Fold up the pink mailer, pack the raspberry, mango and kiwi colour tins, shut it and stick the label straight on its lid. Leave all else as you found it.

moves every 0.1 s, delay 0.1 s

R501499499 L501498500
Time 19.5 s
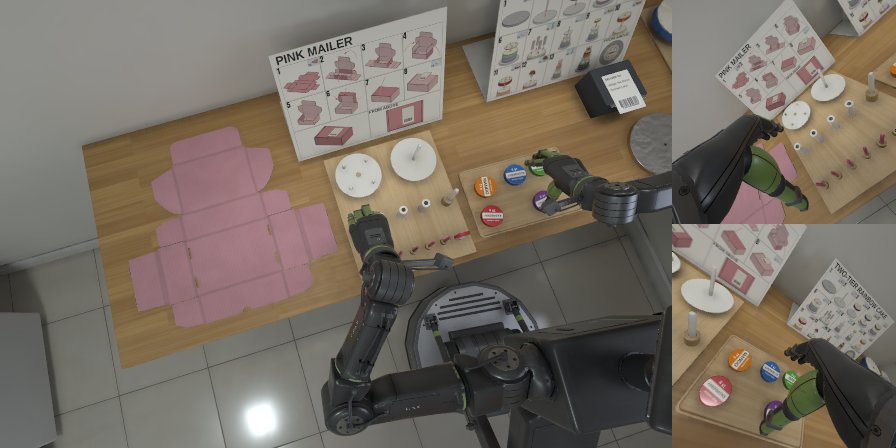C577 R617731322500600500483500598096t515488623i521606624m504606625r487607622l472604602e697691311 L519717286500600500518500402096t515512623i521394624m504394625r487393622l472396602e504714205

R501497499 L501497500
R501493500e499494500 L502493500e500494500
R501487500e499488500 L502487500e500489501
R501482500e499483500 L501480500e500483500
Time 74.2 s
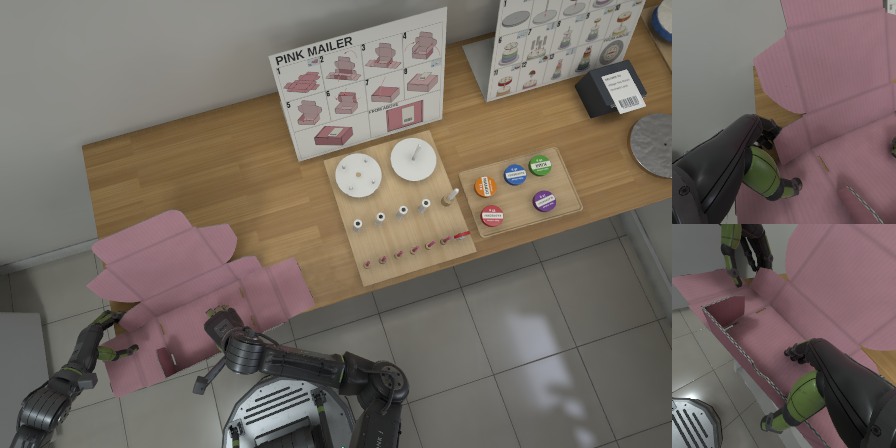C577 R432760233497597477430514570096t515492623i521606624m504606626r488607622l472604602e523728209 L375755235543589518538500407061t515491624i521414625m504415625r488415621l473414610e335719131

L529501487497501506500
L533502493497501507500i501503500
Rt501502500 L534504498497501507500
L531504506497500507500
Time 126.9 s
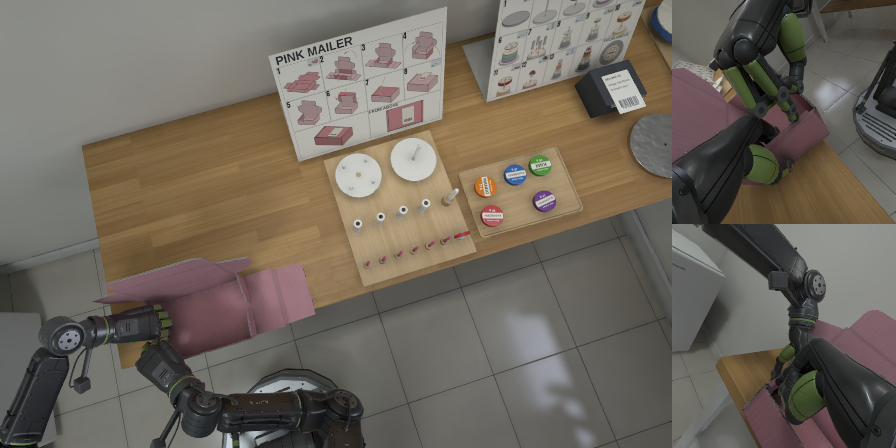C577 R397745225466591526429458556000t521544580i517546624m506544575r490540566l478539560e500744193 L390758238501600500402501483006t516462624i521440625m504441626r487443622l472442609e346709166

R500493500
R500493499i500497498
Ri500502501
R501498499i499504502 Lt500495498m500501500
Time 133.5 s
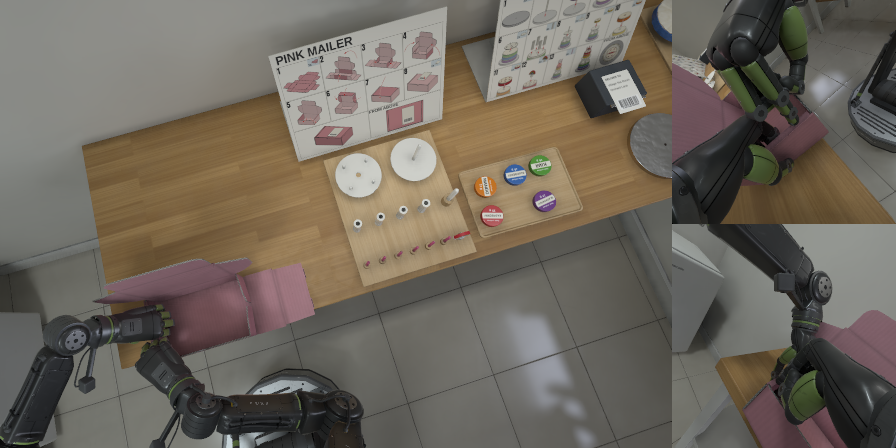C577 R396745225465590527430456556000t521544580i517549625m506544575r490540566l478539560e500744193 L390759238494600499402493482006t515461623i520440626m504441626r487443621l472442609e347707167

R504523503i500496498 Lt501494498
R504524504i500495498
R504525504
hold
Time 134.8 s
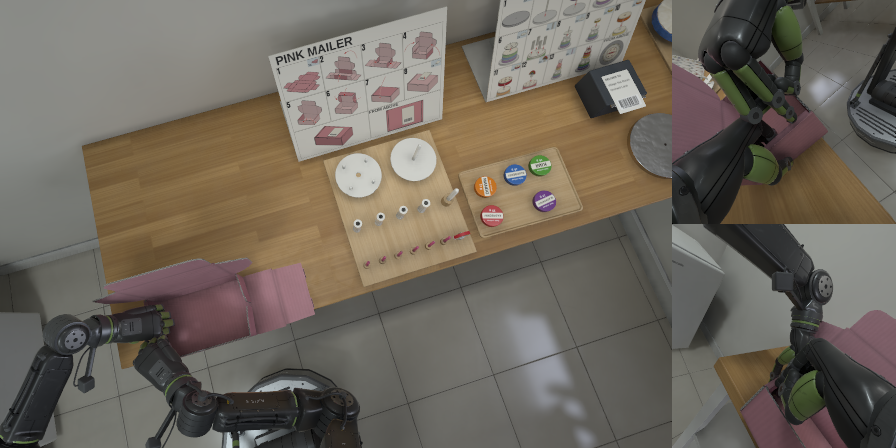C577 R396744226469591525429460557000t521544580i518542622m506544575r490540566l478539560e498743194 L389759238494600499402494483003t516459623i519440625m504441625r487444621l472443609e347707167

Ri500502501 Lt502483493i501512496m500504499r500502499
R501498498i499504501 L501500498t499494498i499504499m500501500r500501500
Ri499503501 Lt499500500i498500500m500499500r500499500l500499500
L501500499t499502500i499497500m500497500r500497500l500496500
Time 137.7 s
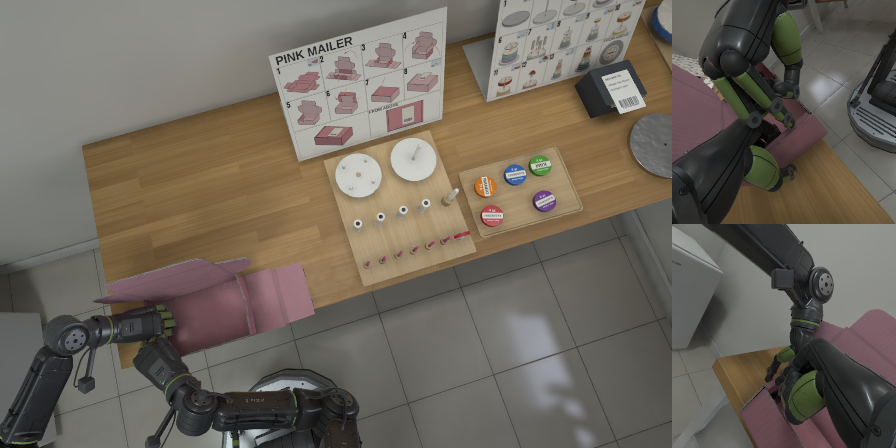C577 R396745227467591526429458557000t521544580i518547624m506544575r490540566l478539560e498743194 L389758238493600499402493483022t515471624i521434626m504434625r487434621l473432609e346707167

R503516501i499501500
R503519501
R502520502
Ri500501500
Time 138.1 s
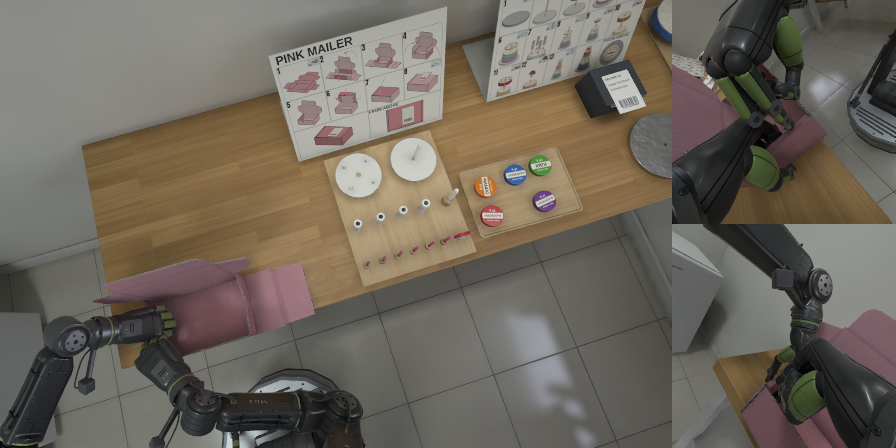C577 R396745226465590527430456556000t521544580i517550625m506544575r490540566l478539560e499744193 L390758238493600499402493483022t515471624i521434626m504434625r487434621l473432609e347707167

hold
Ri499502501
Ri500497499
Ri500496499
hold
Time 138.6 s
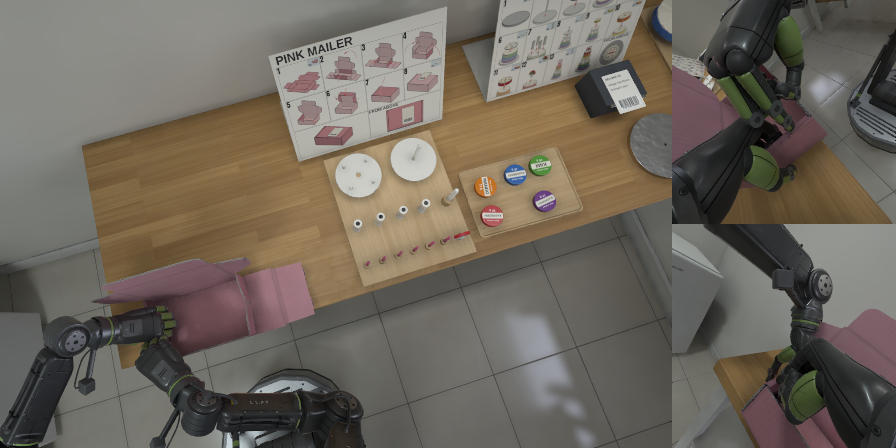C577 R396745226465590527430456556000t521544580i517550625m506544575r490540566l478539560e500744193 L390758238493600499402493483022t515471624i521434626m504434625r487434621l473432609e347707167

R501512503
R502501503i501496499e496496507 Li500502500m500501500l500501500
R501490503e494494511 Lt500498500r500502500l500502500
R502479501 Lt501491498i500505498m500502499r500504500l500504500
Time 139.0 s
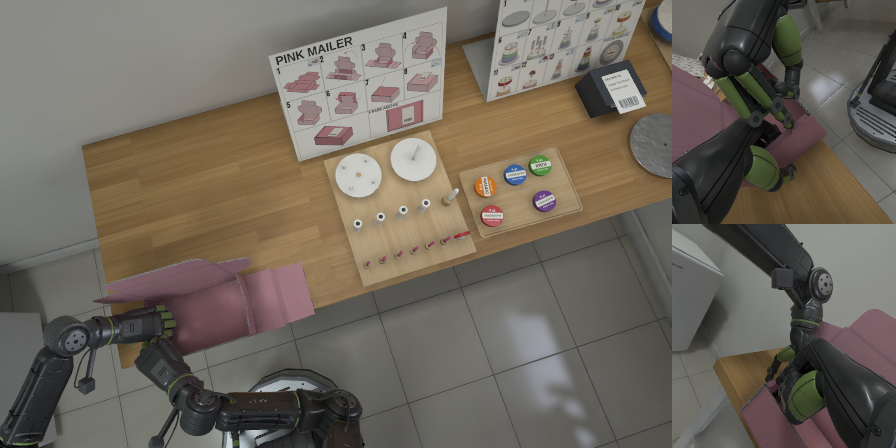C577 R396745227467591526429458557000t521544580i517548625m506544575r490540566l478539560e499743194 L390758238493600499402493483022t515471624i521434626m504434625r487434621l473432609e347707167

R509473499i499500500 Lt500498500i500502500m500501500
R520476499i499502501 Lt501489497i500507498m500503499r500505500l500504500
R531479501 Lt502482494i499511497m500506499
R539482503 Lt503471487i499517494m500509497r500503500l500503500
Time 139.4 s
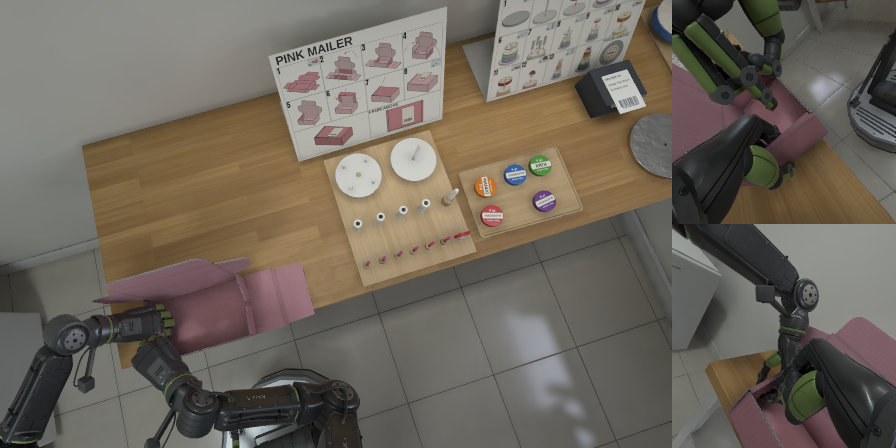C577 R400736228468591525429459557000t521544580i517547624m506544575r490540566l478539560e499741198 L389758238494600499402493483013t516465623i521439625m504436625r487438621l473436609e346707167

R543485505 Lt503474487i499517493
R544485505 Li500519492
R532489503 Lt503474486i500521491m501508497r500503500l500503500
R514495500 Li499522491m501509497
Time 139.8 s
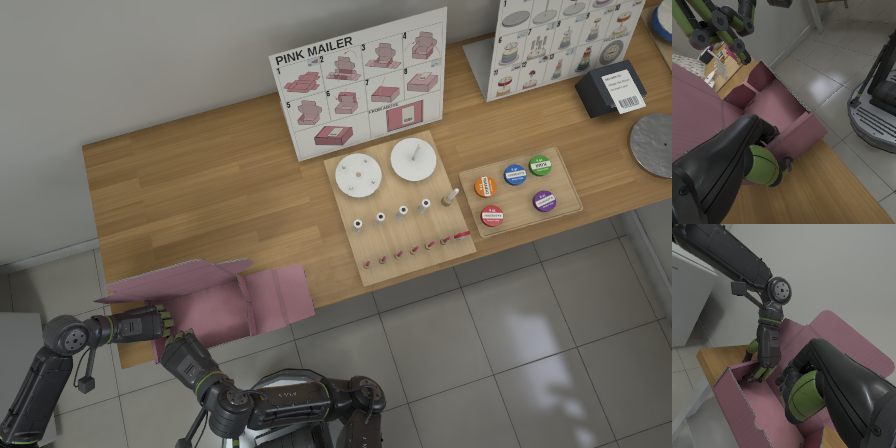C577 R420728230468591526429459557000t521544580i517547624m506544575r490540566l478539560e516738201 L390758238494600499402494482004t517459622i522440625m504441624r487441621l473439609e346707167

Lt502473486r500503500l500503500
Lt501473486i494519492r501505498
Lt501470484i492518492m500507497r501507497
hold
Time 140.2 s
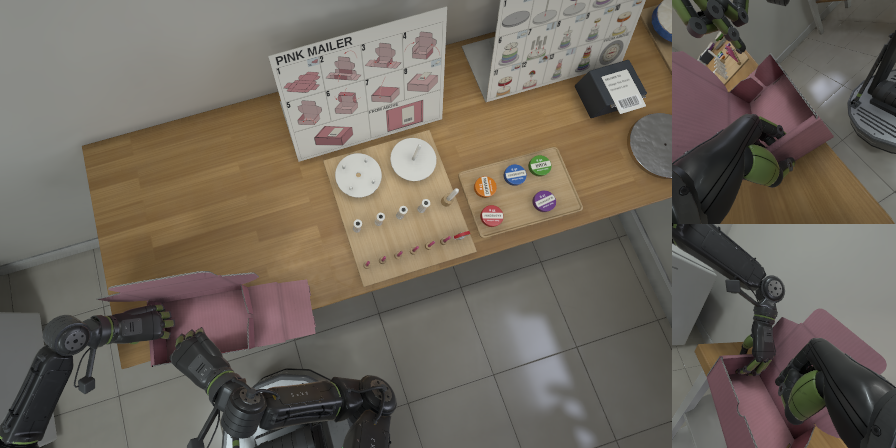C577 R421728230468591525429459557000t521544580i517547624m506544575r490540566l478539560e517738201 L390758238494600499402494483004t517461622i526443624m505442624r487442622l473442609e346707167

R514499502499501499500 L502499496e498497500
R535499506498502497500 L504499490
R549499508497503496500 L505499486
R553499508496504495500 L505498485r501504499l500501500
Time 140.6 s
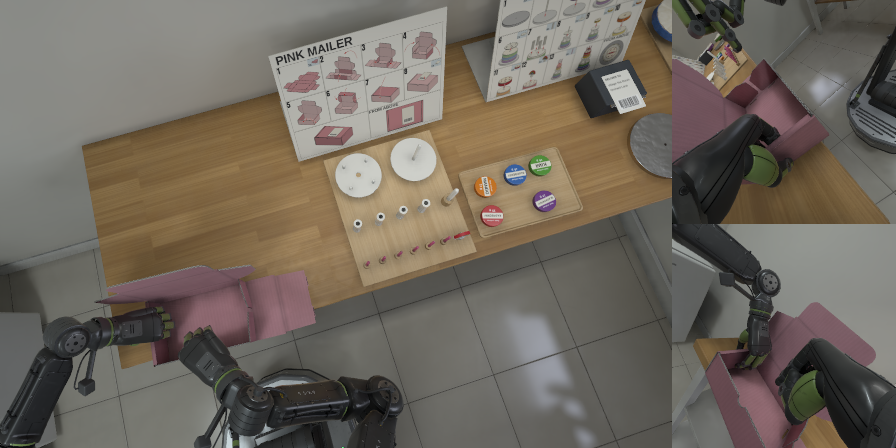C577 R428728232471592524429462559000t521544580i517547624m506544575r490540566l478539560e523736200 L390758236494600499402493483004t515460622i519442625m504442624r487444621l473443609e345707166

R551500510496504495500 L504498489t504475488i501517493m500506498r501503499
R548503511496504496500e548474490 L501499495t502480491i501515494m500504498r500501500
R545510514497505497500 Lt501490496i500507498m500502499
R542517518498505497500 Lt499500500i499500500m501500500r499500500l500499500
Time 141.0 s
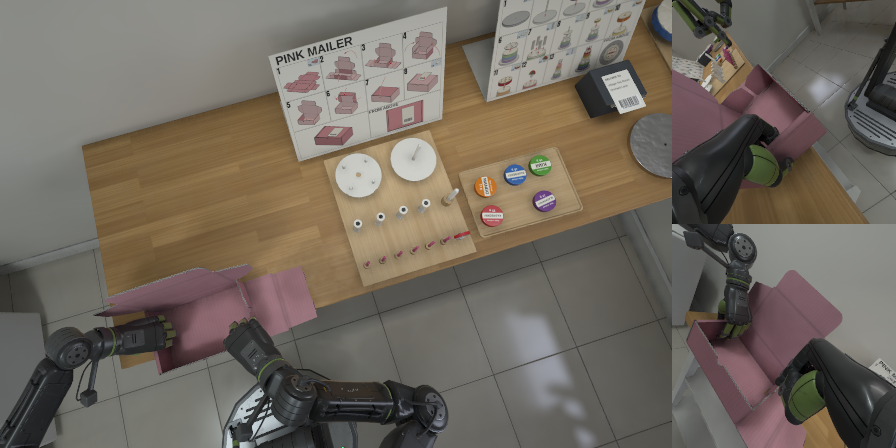C577 R451729236478595520430470565000t521544580i517547624m506544575r490540566l478539560e545726197 L392758232493600499402493482004t516461622i520441625m504443624r488445621l473444609e343708163

R540523520499505498500 Lt499502500i499498500m500498500r500498500l500497500
R538526521499505499500 Lt500499500i499500500m500500499r500499500l500498500
R527520516499504499500 Lt500500499i500499500m500498500r500498500l500498500
R512508507 L500499499t500503499i500497499m500496500r500496500l500496500
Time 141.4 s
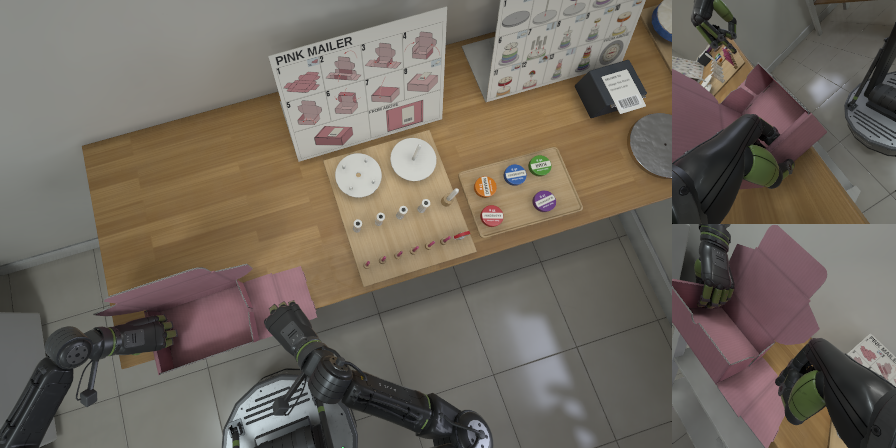C577 R471740246482597519435474572000t521544580i517547624m506544575r490540566l478539560e562715186 L392758232493600499402493483008t515463623i518439625m504441624r487443621l473441609e343708163

R501500500501501500500 Li500496499
R499499498 Lm500499500l500498500
Lt500507502i501497501m500496501r500492500l500492500
hold
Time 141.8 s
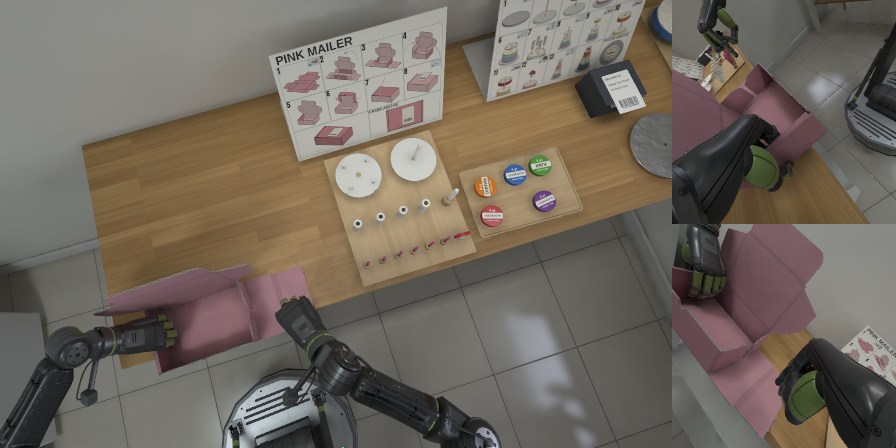C577 R472741247483596520436474572000t521544580i517547624m506544575r490540566l478539560e562715185 L392758232493600499402493483014t515466622i519435624m504437624r487440621l473438609e343708163

Lt500509502i502495501m500493501r500492500l500491500
hold
Lr500497500
Lt500501500i501500500r500499500l499500500
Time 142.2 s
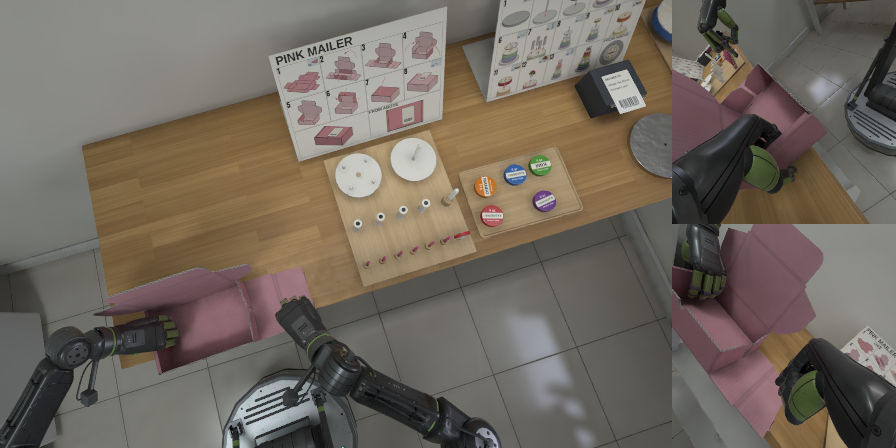C577 R472741247483597520436474572000t521544580i517547624m506544575r490540566l478539560e562715185 L392758232493600499402493483029t515475624i521431626m504431625r487430621l473428609e343708163

L499490499500498497500t500501500i500499500m500499500r500499500l500499500
L499476499501495493500
L499467498503492491500t500502500
L499465498503491491500m500499500r500499500
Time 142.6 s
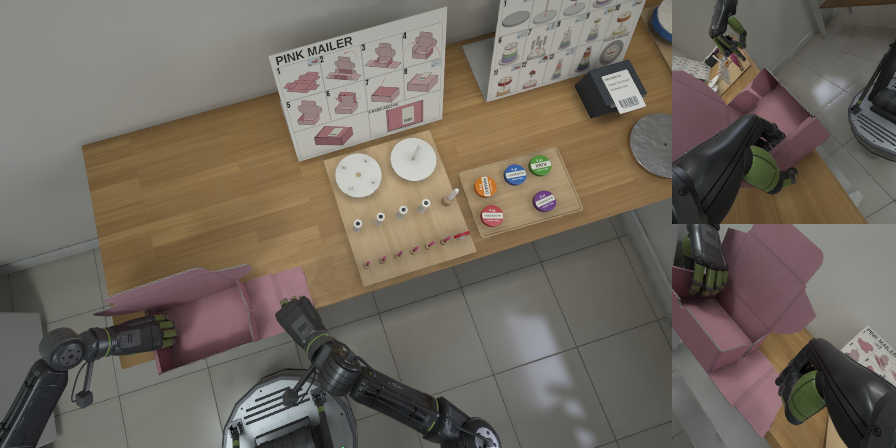C577 R472741247483597520436474572000t521544580i517547624m506544575r490540566l478539560e562716185 L392751232500600500403500477032t515476624i521429626m504429625r487429621l473427609e340706160

L506471500502493494500t500503500i500498500m500498500r500497500l500498500
L517478505500495499500t500501500i500499500m500499500r500499500l500499500
L528486509498496504500t500504500i500496500m500496500r500496500l500496500
L535492510497497507500t500501500i500499500m500499500r500499500l500499500e516489527
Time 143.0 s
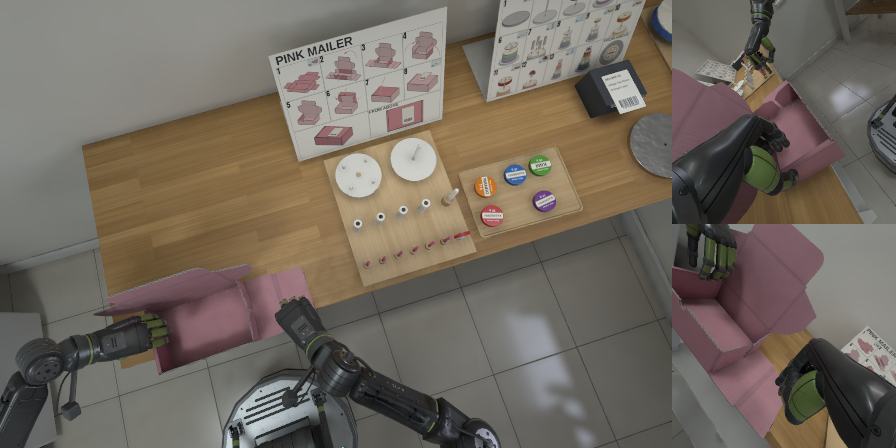C577 R472741247483597520436474572000t521544580i517547624m506544575r490540566l478539560e562716185 L395741233506600502405507469036t515479624i521428626m504428625r487427621l473425609e339705160

L531503509498498507500t500504500i500496500m500496500r500496500l500496500
L522516506499499506500
L513529502
L504539500500500501500
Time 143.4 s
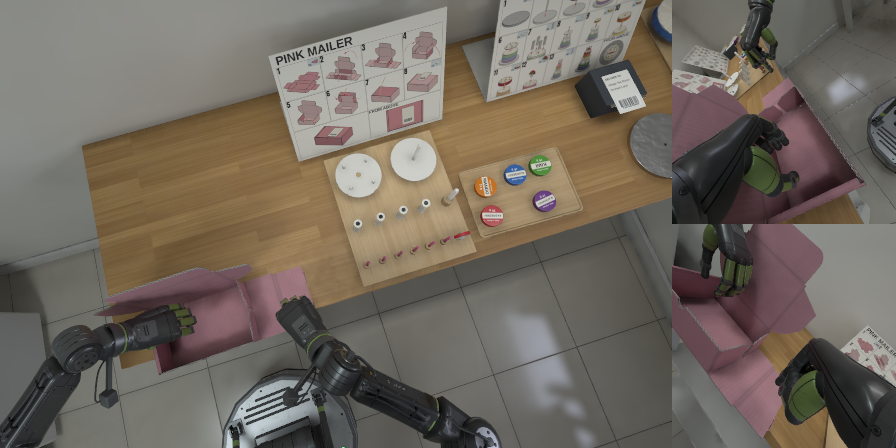C577 R472741247483597520436474572000t521544580i517547624m506544575r490540566l478539560e562716185 L408743238496600498406496465043t515482624i521424626m504424625r487423621l473421609e346703170

L500538499
R499499499 L500528499
L499520499
L499517498
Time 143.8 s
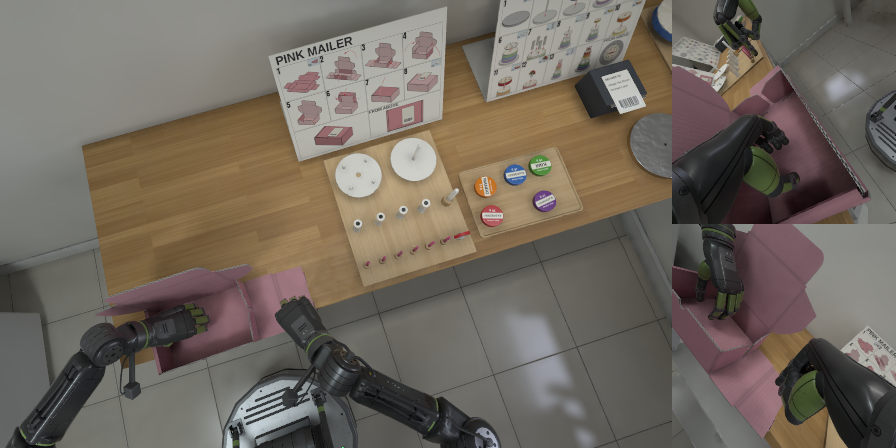C577 R472741247483597520436474572000t521544580i517547624m506544575r490540566l478539560e562716185 L409758238495600498406495465045t515483624i521423626m504423625r487423621l473421609e350709169

L500511498
L498510498
hold
Li500496500
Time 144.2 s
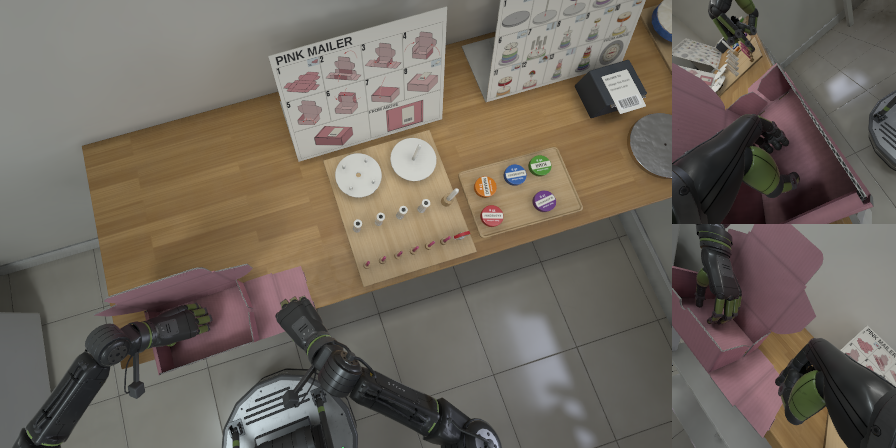C577 R472741247483596520436474572000t521544580i517547624m506544575r490540566l478539560e562716186 L410761238497600499406497465043t515483624i521426625m504424625r487423621l473421609e351711168

Li500495501m499498501
hold
Li500494501m499497501
R498499500 Li500494501
Li500493501m499497501
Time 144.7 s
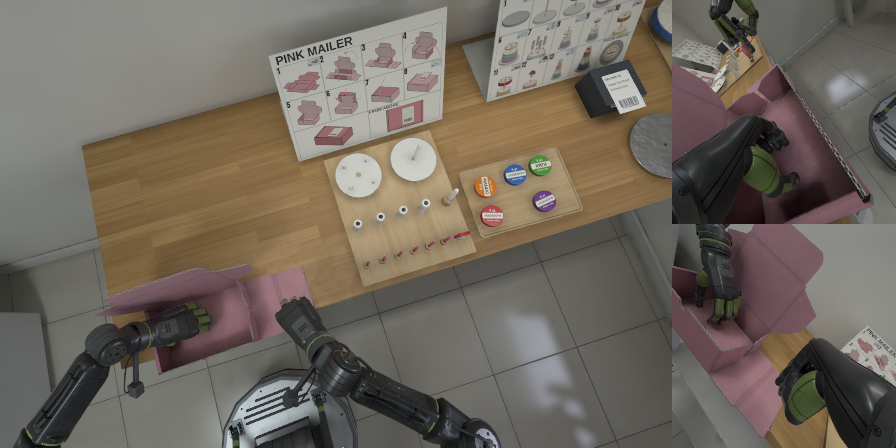C577 R472741247483596520436474572000t521544580i517547624m506544575r490540566l478539560e562716186 L410761238497600499406497465043t515483624i521426624m504424625r487423621l473421609e351711168

Li500493502
R499499500 Lm499497501
Li500492501
Ri500502501 Li500492501m500497501
Rt500501507i499511503m500500505r500500501 Li500491501
Rt498490531i499529505m499503522r500498515l500498507
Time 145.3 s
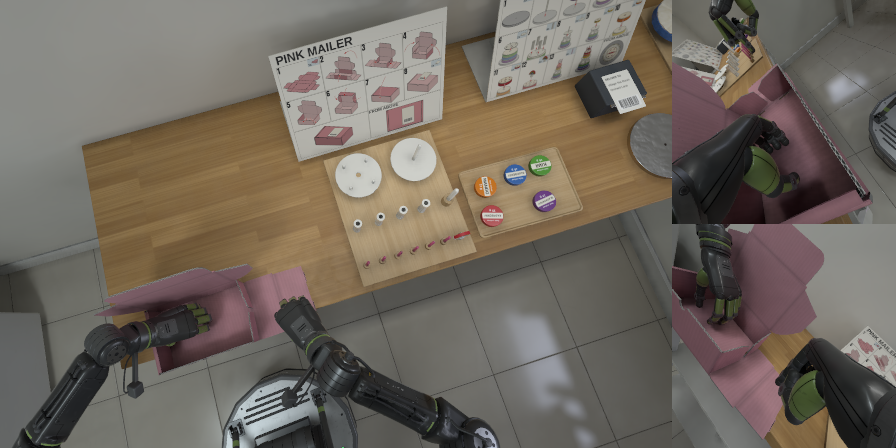C577 R472741247483596520436474572000t521544581i517548625m506544575r490540566l478539560e562716186 L409761238497600499406497465044t515483624i521425625m503423625r487423621l473421609e351711168

Rt495465542i501546501m498526542r498510540l500502529
Rt495448531i504543497m499549541r497549552l496528546 Li500491501
Rt497457512i504526496m499556524r496565536l491556536 Li500490501
Rt499475500i503513497m500531507r500552512l493558512 Lm501498501
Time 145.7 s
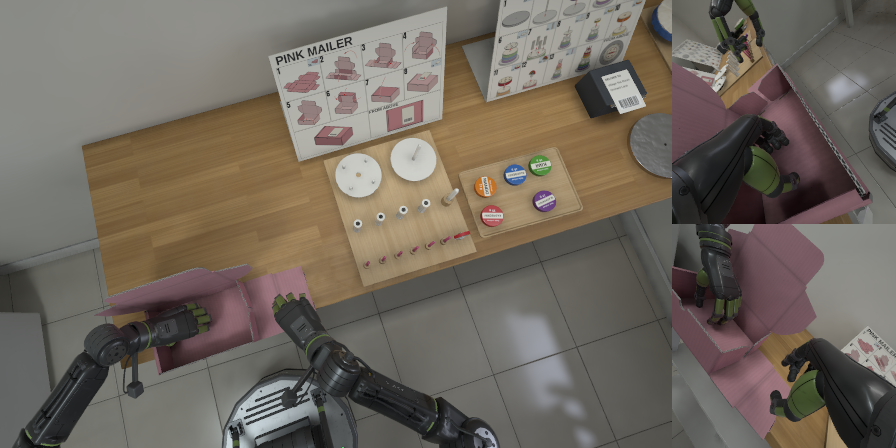C577 R472741247483596520436474572053t517513623i518593627m504568618r488554610l476542593e562716186 L409761238497600499406497465044t515483624i521425625m504423625r487423621l473421609e351711168

Rm500517500r501520499l500534496
Rm500507500r501508499l502514494 Li500489501
Rl502507496 Li499489501
R500500500t500501500m500499500r500500499l501503499 Lm500499501
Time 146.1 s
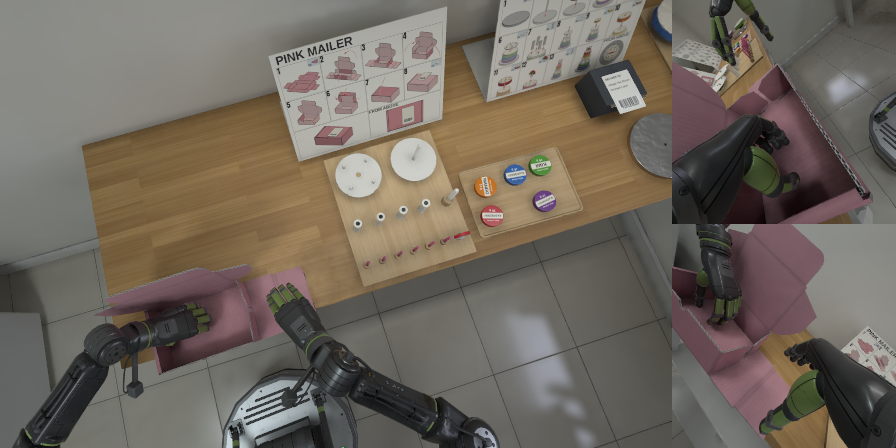C577 R471741247483596520436474572096t515488623i521606624m504606625r488606622l472601604e562716186 L409761238497600499406497465045t515483624i522425625m504422625r487423621l473421609e351711168

R502502498503502502500t500506502i500497501m500496500
R504505496506503504500t499504501i500495501m500495500r500496500l500497502 Li499488501
R504506495506504504500t499508502i500497501m500499500
R504505495506504504500t500514502i500496501m500498500r500495500l500498501 Lm500500501
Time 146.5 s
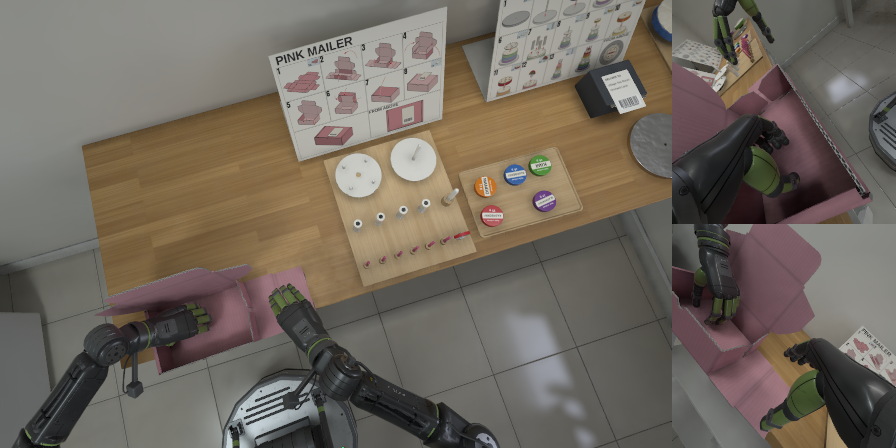C577 R472742246480595526439467573094t515493624i521601625m504602625r488603622l472601604e563718179 L409761238497600499406497465045t515483624i521424625m504422625r487423621l473421609e351711168

R504505496507504505500t500502500i500498500m500499500 Li499488501
R504506496507504505500t500507501i500494501m500496500r500495500l500497502
R504506496507504504500t500496498i500497499m500495500l500498501 Li498487501
R504506496507504504500t500505500i500497500m500498500r500497500l500497501 Lm501501501
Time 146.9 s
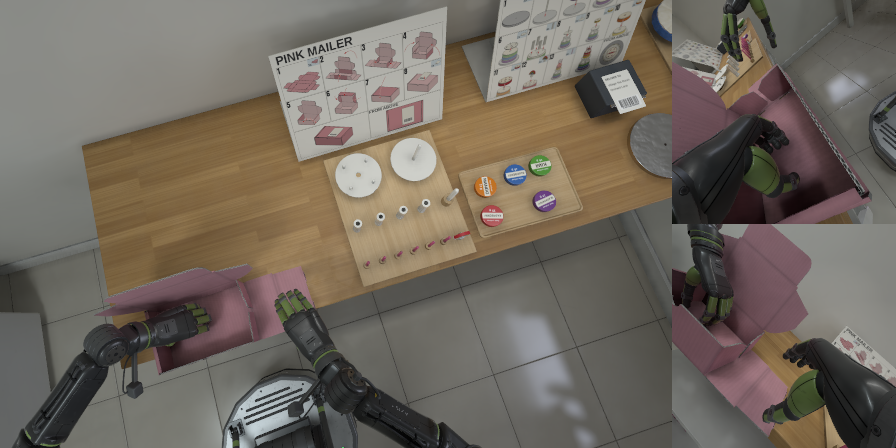C577 R474745245475590536447456572081t515502626i521597626m504599625r488597622l472598606e562724167 L409761238497600499406497465045t515483624i521424626m504422626r487423621l473421609e351711168

R504506496507504504500t501518500i500491501m500495500r500497500l500498501
R504506496506504504500t500501499i500496500m500495500r500495500l500497501 Li499487500
R504506496506504505500i500499499m500495500
R504507496507504505500t499494499i500501499m500495500r500496500l500497501 Lm500501500
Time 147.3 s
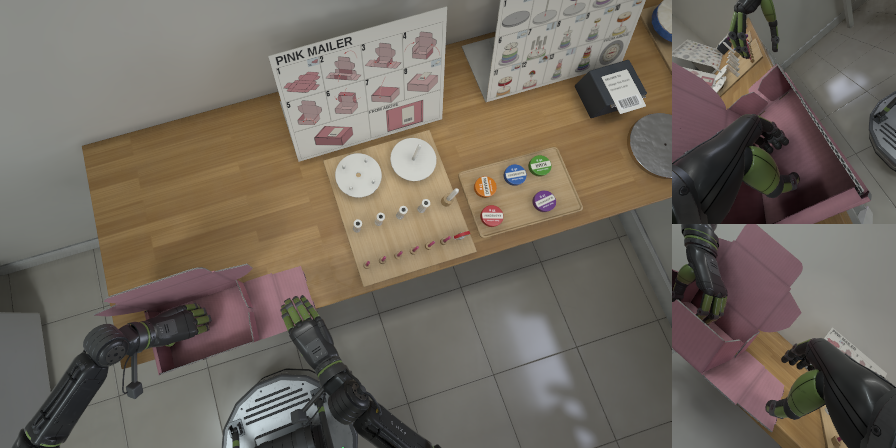C577 R475747243472584545453447570065t516511626i521590627m504594625r488594622l473594608e559728157 L409761238497600499406497465045t515483624i520423626m504422626r487423621l473421609e351711168

R504508496507503504500t500502500m500499500
R504509496508503504500t500512500i500496500m500498500r500496500l500497501 Lm500501500
R504511496508503505500t500501500m500496500 Li500489500
R504515496509503506500t500508500i500494500m500495500
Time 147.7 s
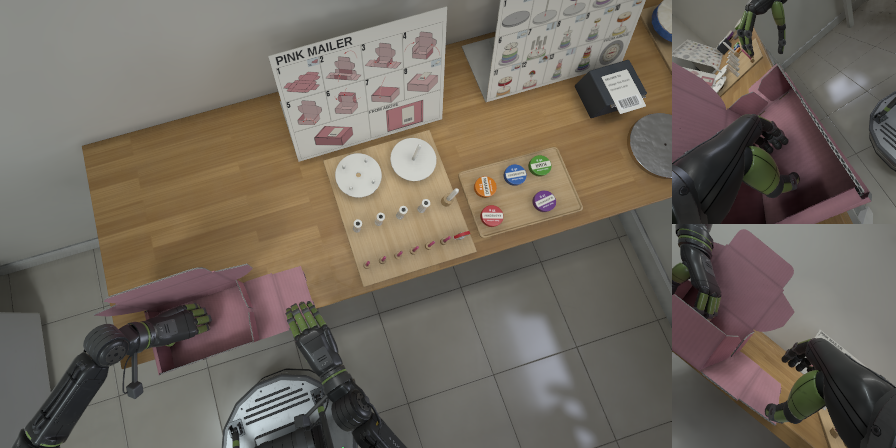C577 R477750241468575557462434565063t515511625i521589625m504590625r488588622l472590609e550734139 L409761238497600500406497465046t515483624i520422626m504423626r487423621l473421609e351711168

R504523497512502507500t500495500i500499500m500498500 Li501489500
R502527498513501507500 Li501490500
R498520505510500505500 Lm500502500
R496509513505500503500 Li501490501
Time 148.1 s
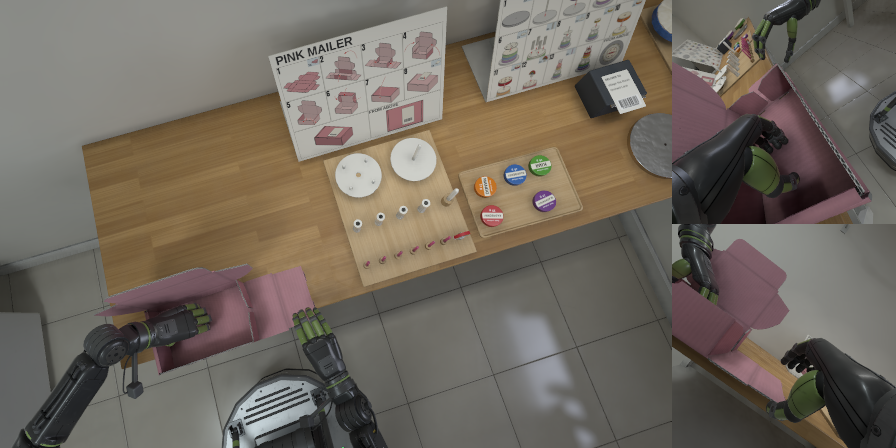C577 R478758240463562569470422555063t515509625i521586626m504587625r488587622l472589609e539738129 L409761238497600500406497465046t515483624i520422625m505422625r487423621l473421609e351711168

R495502518502500501500 Li501491501m499502500
R495497518
R496486512
R498475504499500500500r500499500l500499500 Li501492501
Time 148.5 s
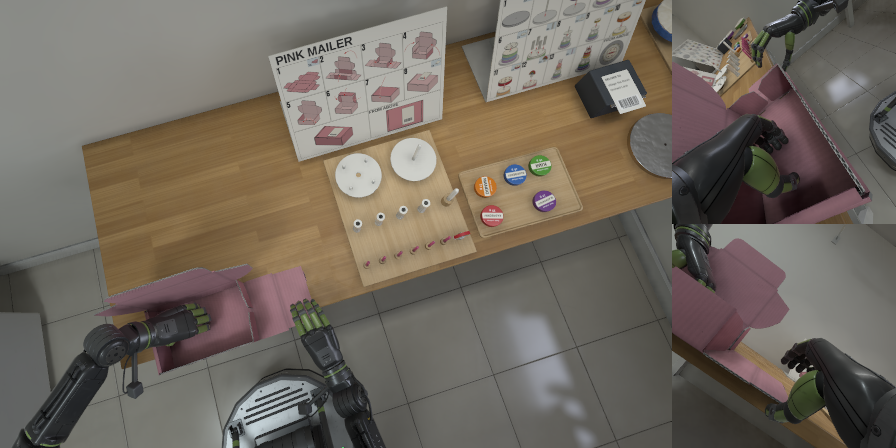C577 R476760247461558572472418550065t515507625i521587625m504587625r488587622l472589609e535742134 L409761238497600500406497465045t515483624i521422625m504424625r487423621l473421609e351711168

R497468501498500499500t500505500i500497500m500498500r500494500l500494500
R493466501498500499500t500513500i500493500m500496500l500495500
R487465500498500499500t501523498i500489499m500494499 Li500493501m500499500
R482465498498500499500t502525496i500489499m500494499
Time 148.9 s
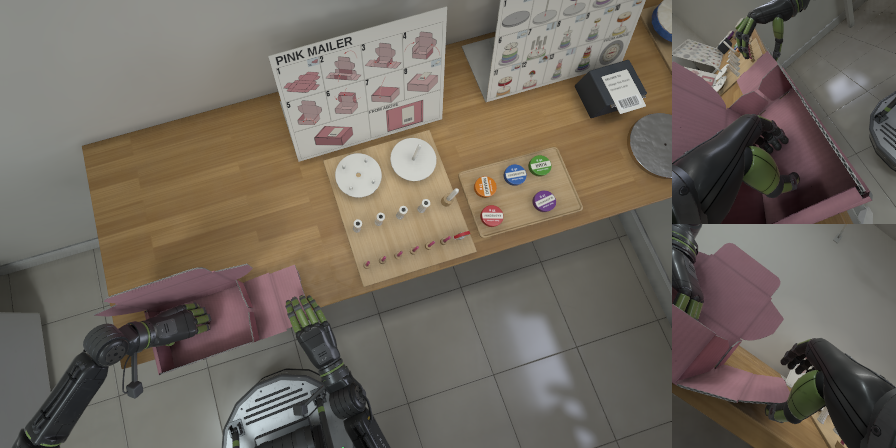C577 R474748248462560570471420553060t515509625i521583625m504585625r488582622l473584609e540741138 L409761239497600499406497465045t515483624i521422625m504424625r487423621l473421609e351711168

R478468495t500492500i500505500m500501500r500503500l500502500e498505515 Li500493501
R475471493t500481501e491508514 Li500493501
R473477492499500500500t500478501l500502500e483510512
R471482492498500499500t501487499e478512511 Li500493501
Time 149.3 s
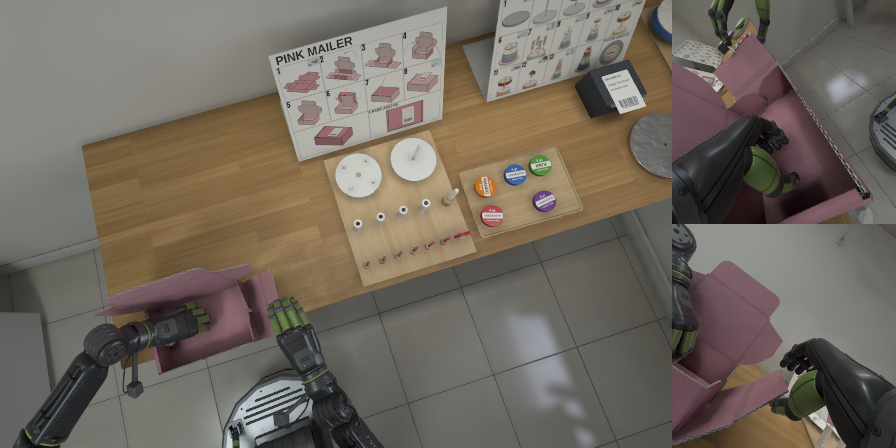C577 R465734246463561569471421554054t514514624i521582625m504583625r488584622l472585609e538743144 L409761239498600499406498465045t515483624i521422625m504423625r487423621l473421609e351711168

R471485492498500499500l500501500e475512510 Li501494501
R474488492498500499500t502498500e476511509
R485493495t502501500e485506505
Rt502503500e495502502
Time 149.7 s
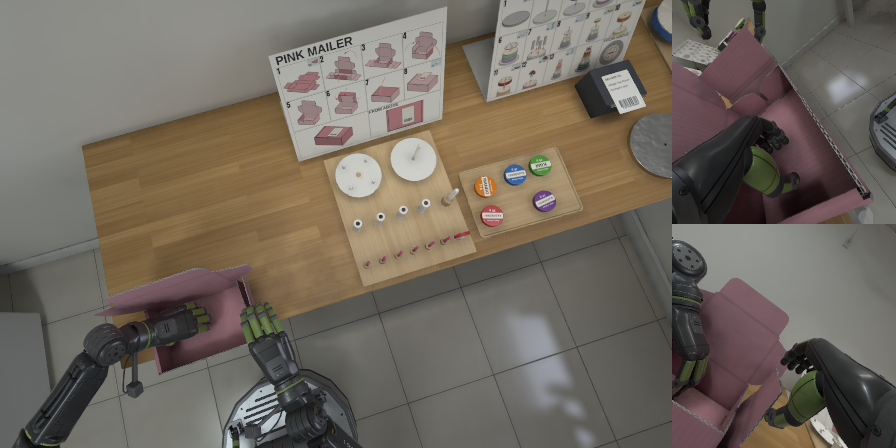C577 R452727242464564568469423556068t514501624i521584625m504584625r488584622l472587609e527749149 L409761239498600499406498465045t515483624i521422626m504423625r487423621l473421609e351711168

R500499500t502505500
Rt502505501
Rt502505501 Li500495500
Rt502505501
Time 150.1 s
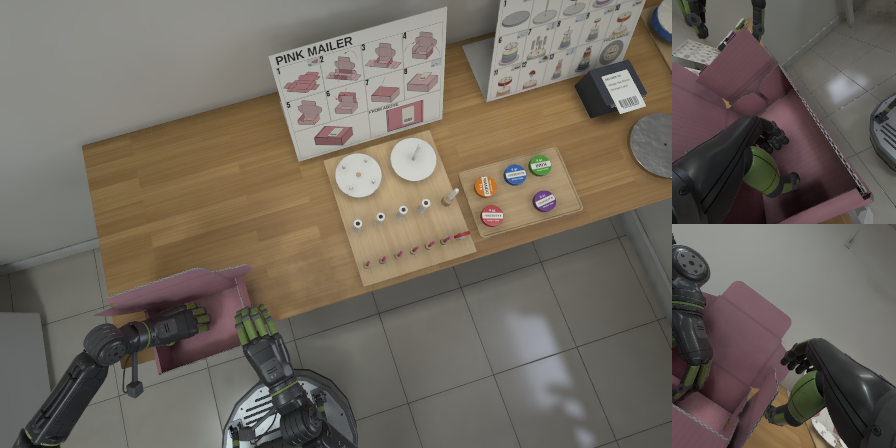C577 R452727242464564568469423556064t515505624i521584625m504584625r488584622l472587609e526749149 L409761239498600499406498465045t515483624i521422626m504423625r487423621l473421609e351711168

R500501501t501505500
Rt501504500
hold
Li500496501m501500500
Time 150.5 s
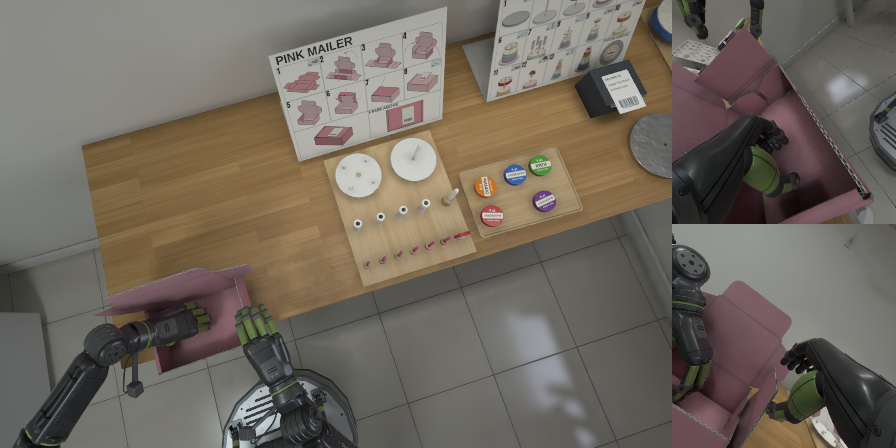C577 R452727242464564568469423556059t516510624i521584625m504584625r488584622l472587609e527749149 L409761239498600499406498465045t515483624i521422625m504423625r487423621l473421609e351711168

hold
Rt500502500i500499500m500499500r500499500l500499500
R510504503497500499500t500504500i500498500
R525512507494500497500t500509500i500495500m500498500r500498500l500498500
R532515509491499495500t500513499i500493500m500496500l500498500
R531514508489499495500t500499500i500499500m500499500 Li500497501
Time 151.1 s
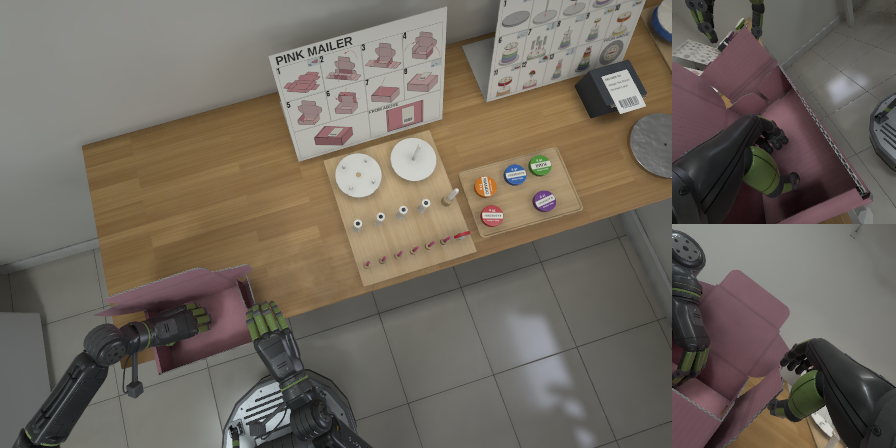C577 R461732244466571562465430562047t515518624i521579625m504581625r488583622l472585609e538744153 L409761239498600499406498465045t515483624i521422625m505423625r487423621l473421609e351711168

R526509506488498495500t500494500i500501500m500499500r500498500l500498500
R519505503486495495500t500493500i500501500m500499500r500497500l500498500
R513501501486495495500t500498500r500498500
R509499500488498495500t500501500 Li500496502
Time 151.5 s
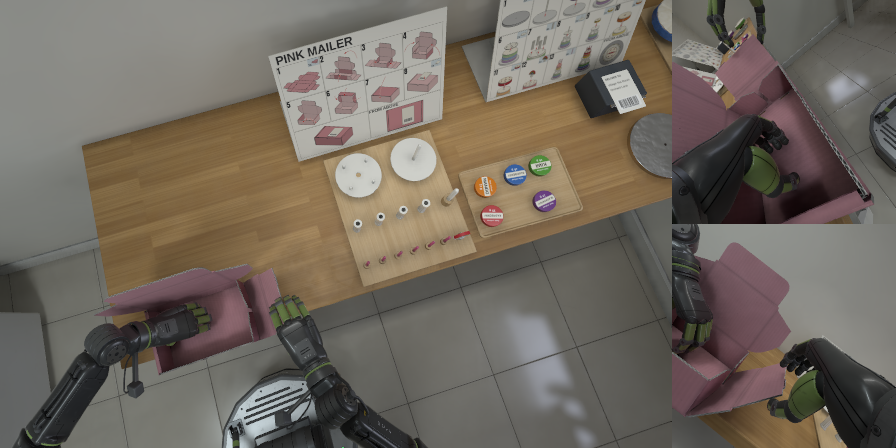C577 R470735245469584544457446572052t515513624i521580625m504580625r488580622l472582609e553733164 L409761239498600499406498465045t515483624i521423625m505423625r487423621l473421609e351711168

R506498500489499495500
R505499500489499495500i500499500m500499500r500499500l500499500
R506500500490501493500t500503500i500498500
R508500500490502490500t501508499i500496500m500498500r500497500l500498500
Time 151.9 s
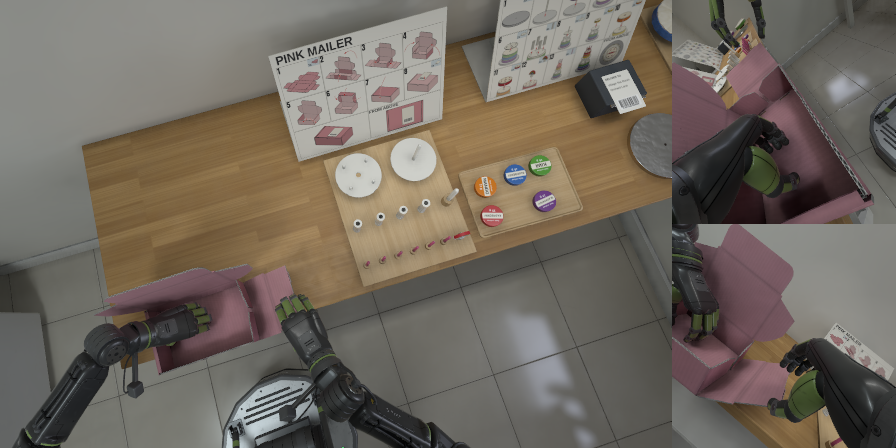C577 R474735245477593530453462580049t515515624i521579625m504579625r488580622l472581609e557728174 L409761239498600499406498465045t515483624i521424626m505423625r487423621l473421609e351711168

R510500500490501489500t500504500i500498500m500499500 Li501495500
R512501501491497491500t500509499i500495500m500497500r500497500l500497500
R513501502492493493500t499500500i500499500m500499500
R513501503493489494500t500504500i500497500m500498500r500498500l500497500
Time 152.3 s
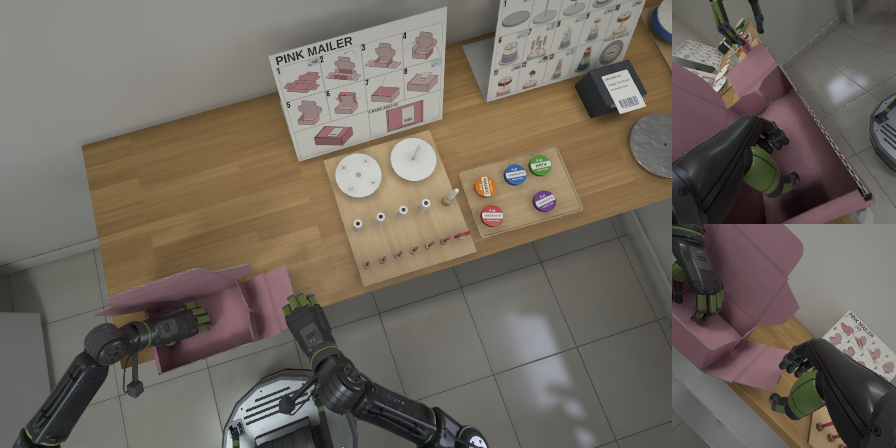C577 R479736245489598518447479582038t515523624i521575625m504577625r488577622l472579609e559722181 L409761239498600499406498465045t515483624i521423626m505423625r487423621l473421609e351711168

R512501504494486495500t500496501i501500500m500498500
R512501505496484496500t500498500i500499500m500499500l500498500
R512501506497483496500t500501500i500498500r500498500 Li500495500
R512502505498483497500t500501500i500499500m500499500r500499500l500498500
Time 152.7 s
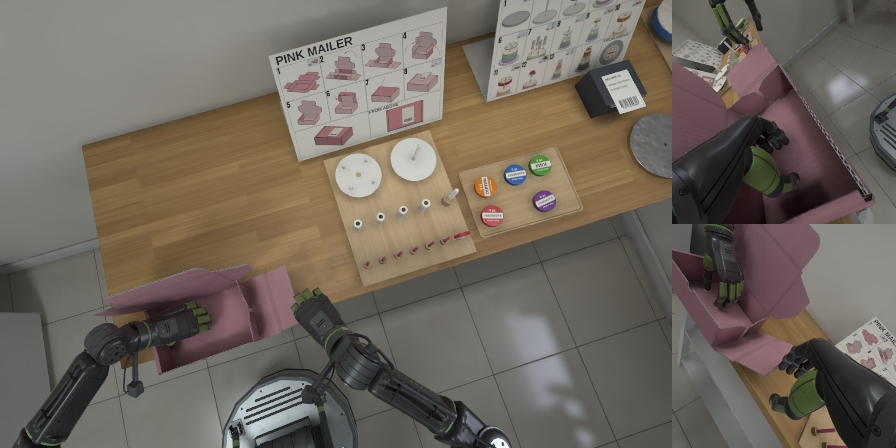C577 R485737246494599508429490570039t515521624i521574625m504575625r488575622l472576609e566711185 L409761239498600499406498465045t515483624i521423626m505423625r487423621l473421609e351711168

R511502505498483498500t500502500i500499500r500498500
R510502505498484499500t501508499i500496500m500497500r500497500l500498500 Lm499500500
R509503505499485501500t500502500i500498500m499500500
R508504504501486503500t500509498i500495499m500498499r500498500l500498500 Li500495501
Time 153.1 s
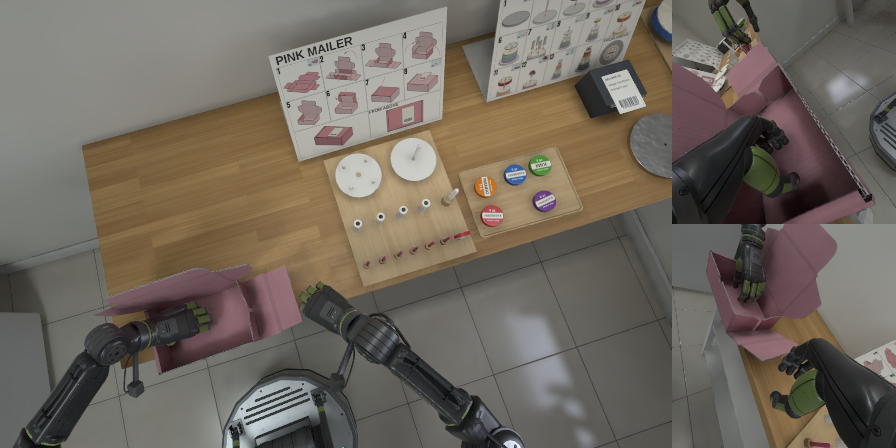C577 R491739249494600504412493548030t516526624i521570625m504573625r488572622l472574609e569703186 L409761239497600499406497465045t515483624i521423625m504424625r487423621l473421609e351711168

R506505504502488505500t500499500i500499500m500499500 Lm500499501
R505506505502489507500t500503500i500497500m500498500r500498500l501498500 Li500495502
R504508505502490509500t500496502i500501501m500497501
R503508504502491511500t500501500i500499500m500500501r499498500l500498500
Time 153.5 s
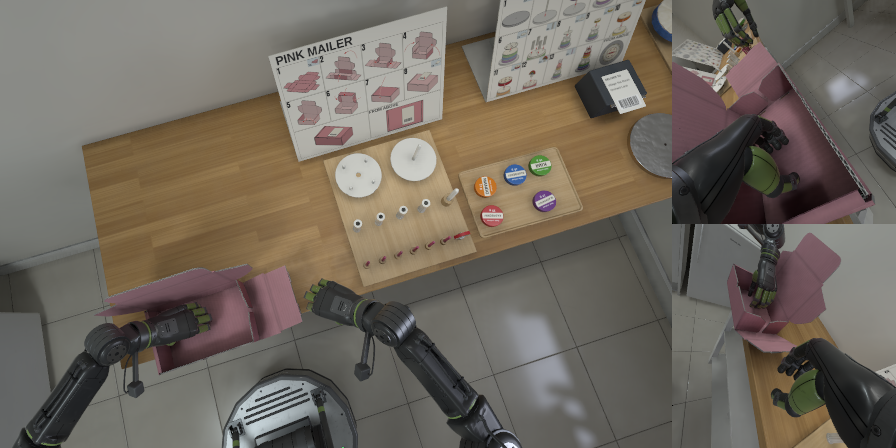C577 R493742251482598504407482531026t515528624i521568625m504571625r488570622l473572609e568708184 L409761239498600499406498465045t515483624i521424626m504423625r487423621l473421609e351711168

R502509504503491512500t500507499i500495499m500498500
R501510504503492513500t500499500i500499500r500499500l500499500
R500510504503493514500t500499500i500499500r500499500l500499500
R499510505504494515500t500496501i500501501r500499500l500499500
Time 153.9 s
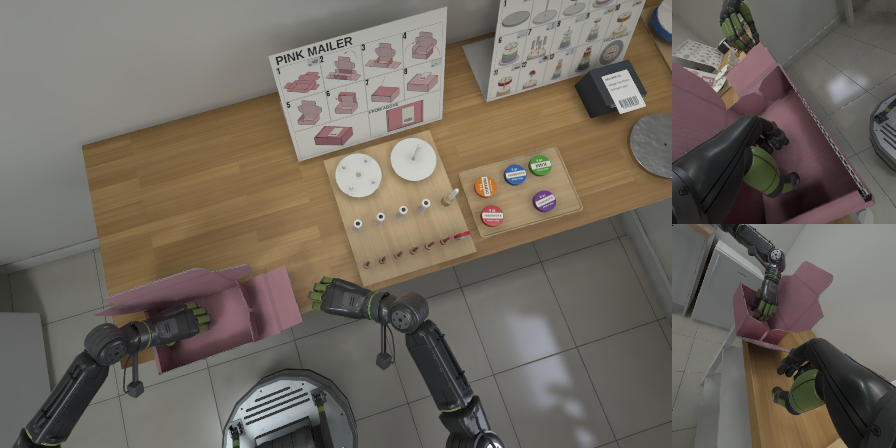C577 R493746253462592505410462519024t515529624i521566625m504569625r487568622l472570609e563718182 L409761239498600499406498465045t515483624i521424626m504423626r487423621l473421609e351711168

R498511505504494516500t500501500i500499500r500499500l500498500
R498512504504494517500t500506499i500497499m500499500r500498500l500498500 Li500494500
R498512504504494516500t500501500i500498500
R498511505503494516500t500505499i500497500m500498500
